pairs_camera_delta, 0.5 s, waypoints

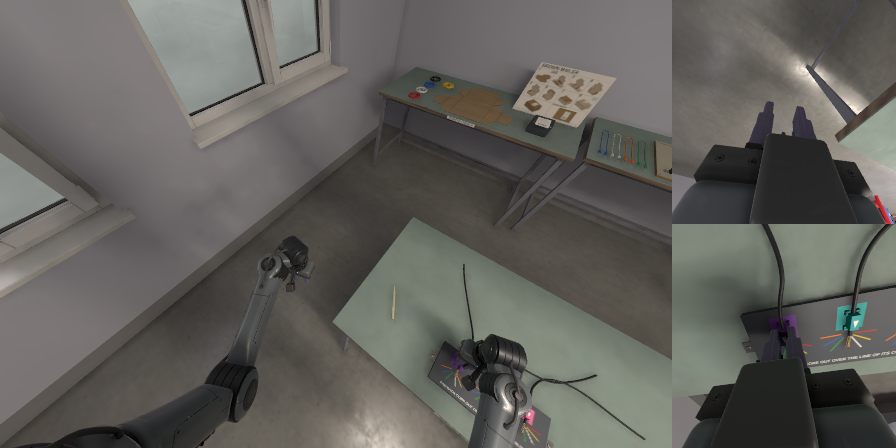R 398 431 701, 0 59 81, 78 51 -37, 12. L -126 201 841, 0 58 81, 95 26 -19, 30. Base. Camera 866, 0 -59 -81

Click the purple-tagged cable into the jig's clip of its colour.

R: position x=-1 y=+8 z=+8 rotation rx=+0.0 ry=+0.3 rz=+0.4 grip=-12 | L: position x=+0 y=+0 z=+0
